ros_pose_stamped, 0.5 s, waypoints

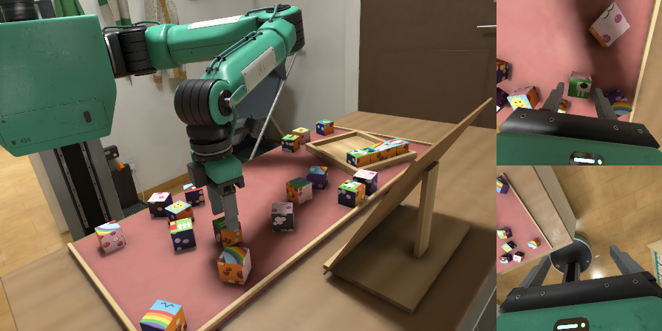R 515 -200 330, 0 0 -100, 0 -100 0, 110. L 582 242 62, -1 2 -100, 100 2 -1, 54. Base. Camera 1077 73 385, -83 38 -41, 46 88 -11
right_pose: {position: {x: 0.5145, y: -0.1996, z: 0.3301}, orientation: {x: 1.000, y: 0.000, z: -0.001, w: 0.001}}
right_gripper: {position: 0.1100}
left_pose: {position: {x: 0.5822, y: 0.2419, z: 0.0620}, orientation: {x: -0.699, y: -0.715, z: -0.003, w: 0.008}}
left_gripper: {position: 0.0542}
base: {forward: 0.0000, left: 0.0000, turn_left: 0.000}

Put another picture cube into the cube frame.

right_pose: {position: {x: 0.5145, y: -0.1995, z: 0.3303}, orientation: {x: 1.000, y: 0.000, z: -0.001, w: 0.000}}
left_pose: {position: {x: 0.5811, y: 0.2418, z: 0.0456}, orientation: {x: -0.699, y: -0.715, z: -0.003, w: 0.005}}
left_gripper: {position: 0.0308}
